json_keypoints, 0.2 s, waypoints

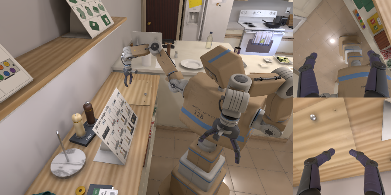R 85 -714 174, 0 0 -100, 95 32 0, 36, tips 0 -26 146, 0 26 146. L 378 157 342, 0 0 -100, 0 -100 0, 126, tips 0 75 146, 0 -74 147. Base. Camera 912 268 902, -60 -57 -56, -69 73 1
{"right": {"points": [84.3, -714.2, 293.7, 58.1, -722.6, 173.6, 111.0, -704.8, 173.7], "thumb": [0.0, -26.4, 146.3], "index": [0.0, 25.9, 146.2]}, "left": {"points": [378.1, 156.8, 462.3, 377.7, 83.9, 342.2, 377.6, 230.0, 342.4], "thumb": [0.0, 74.5, 146.0], "index": [0.0, -74.1, 146.5]}, "base": [0.0, 0.0, 0.000]}

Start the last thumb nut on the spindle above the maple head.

{"right": {"points": [40.8, -703.8, 266.2, 19.8, -721.9, 146.2, 61.5, -684.8, 146.3], "index": [0.0, 26.0, 146.1]}, "left": {"points": [377.8, 156.6, 462.5, 377.5, 83.8, 342.3, 377.6, 229.9, 342.6]}, "base": [-0.1, 0.0, -0.001]}
